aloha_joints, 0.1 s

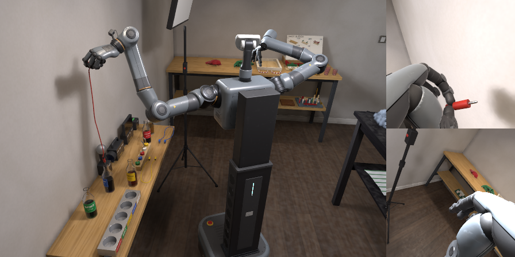R joints 51 109 -22 126 97 -73 44, 506 -314 518, 0 0 -100, 100 0 0, 96, tips 17 -13 122, 29 106 123, 6 107 125, -18 107 121. L joints -52 74 107 97 15 -114 68, 6 755 712, 11 57 -81, 72 -61 -33, 0, tips 16 -37 107, 24 -52 109, 6 -45 63, -14 -42 56. Torso joints 753. Base. Camera -1252 681 1084, 84 -26 -49, -29 -96 1
[-0.900, 1.287, 1.864, 1.699, 0.264, -1.990, 1.180, 0.00, 0.016, -0.037, 0.107, 0.024, -0.052, 0.109, 0.006, -0.045, 0.063, -0.014, -0.042, 0.056, 0.883, 1.903, -0.389, 2.197, 1.697, -1.277, 0.764, 1.00, 0.017, -0.013, 0.122, 0.029, 0.106, 0.123, 0.006, 0.107, 0.125, -0.018, 0.107, 0.121, 0.753, 0.000, 0.000, 0.000]

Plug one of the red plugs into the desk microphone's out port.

[-0.900, 1.287, 1.864, 1.699, 0.264, -1.990, 1.180, 0.00, 0.018, -0.041, 0.105, 0.024, -0.047, 0.105, 0.006, -0.045, 0.063, -0.013, -0.042, 0.056, 0.883, 1.904, -0.389, 2.197, 1.697, -1.276, 0.764, 1.00, 0.017, -0.013, 0.122, 0.029, 0.106, 0.124, 0.006, 0.107, 0.125, -0.018, 0.107, 0.121, 0.753, 0.000, 0.000, 0.000]
